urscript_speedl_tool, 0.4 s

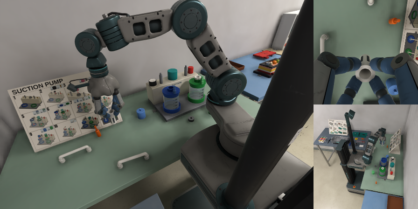R -218 353 460, -5 100 0, 32 2 95, 26, tips 0 -24 157, 23 0 158, 0 22 157, -23 0 158. Base. Camera 534, -5 59 81, 100 9 0

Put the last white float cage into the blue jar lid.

speedl(in_tool([-0.139, 0.212, -0.101, 0.00, 0.00, 0.00]), a=5)
rq_move(237)
set_thumb([0.000, 0.000, 0.000])
set_index([0.000, 0.003, -0.001])
set_middle([0.000, 0.000, 0.000])
set_ring([0.002, 0.003, -0.003])
set_base([0.000, 0.000, 0.000])
